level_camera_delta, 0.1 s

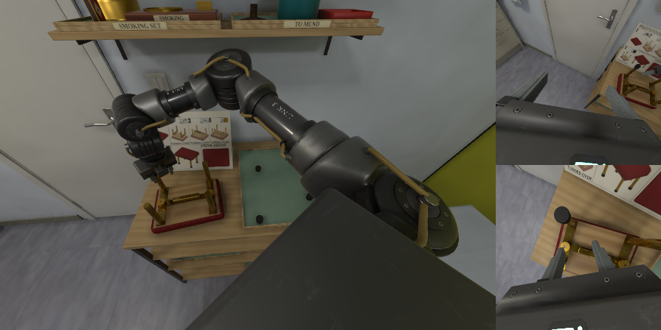R -313 465 395, -23 94 25, 74 0 68, 50. L -574 220 -19, -39 59 71, 90 9 42, 110. Base. Head -41 46. Camera 1486, 0 72 69, 100 0 0

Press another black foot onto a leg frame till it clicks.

R551511503500503500500 L500500501500500500500 B500500500 E500500
